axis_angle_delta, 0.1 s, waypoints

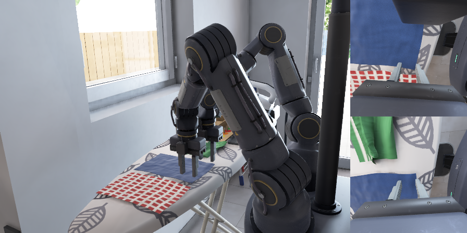R 373 -71 956, 1 0 -100, -100 1 -1, 37. L 379 61 954, 0 0 -100, -100 5 0, 37. Base. Camera -66 877 1399, 49 -83 -26, -86 -50 -5

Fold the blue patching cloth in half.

right position: -0.1 0.2 -1.6; rotation: 0.82 0.06 -0.57 0.3
left position: 0.0 0.2 -1.6; rotation: 0.10 0.13 -0.99 0.2
base: 0.0 0.1 0.0
